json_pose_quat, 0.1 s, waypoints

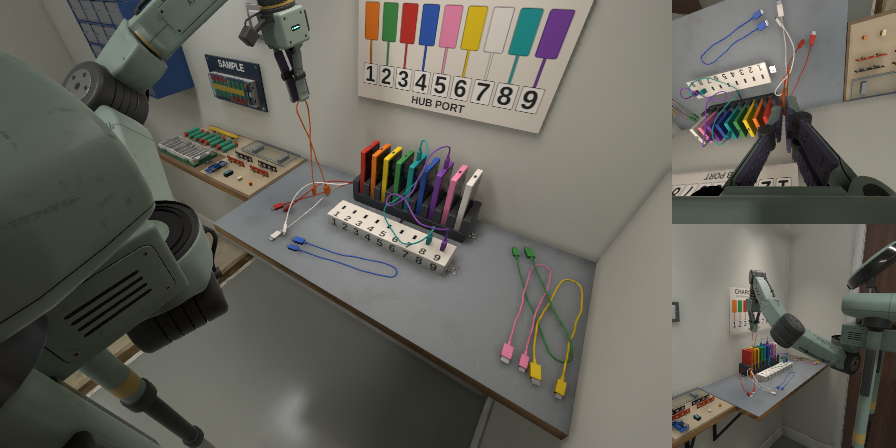R 652 138 315, 14 -8 -99, 23 97 -5, 3. Base. Camera 168 -330 534, 58 47 -66, 60 -80 -4
{"arm": {"position": [0.652, 0.138, 0.315], "rotation": [0.073, 0.115, 0.990, -0.032], "gripper": 0.003}, "base": [0.000, 0.000, 0.000]}

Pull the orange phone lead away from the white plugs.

{"arm": {"position": [0.654, 0.138, 0.321], "rotation": [0.129, 0.321, 0.938, 0.029], "gripper": 0.006}}
